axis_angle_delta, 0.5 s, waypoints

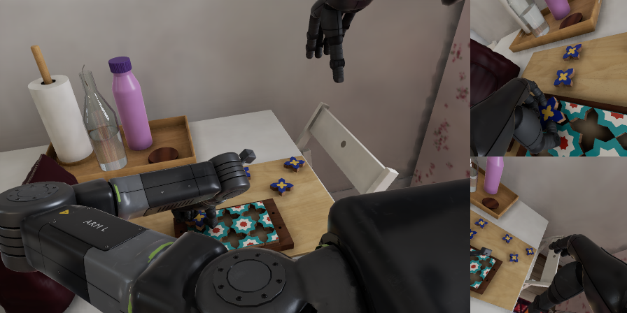R 437 22 409, 0 0 -100, 100 0 0, 96, tips 15 -12 123, 21 106 124, 4 106 125, -13 107 122, -28 104 102. L 482 276 43, 5 1 -100, -68 -73 -4, 17, tips 17 -25 106, 17 -69 108, 6 -44 66, -10 -42 59, -22 -40 53. Base. Camera -105 247 621, 82 -9 -57, -15 -99 -6

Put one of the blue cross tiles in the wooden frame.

right position: 0.0 0.0 0.0
left position: 0.0 -0.2 -0.3; rotation: -0.94 -0.06 -0.33 2.2; gripper: 1.4; thumb: 0.0 -0.1 -0.1; index: 0.0 0.3 -0.1; middle: 0.0 0.0 0.1; ring: 0.0 0.0 0.0; little: 0.0 0.0 0.1
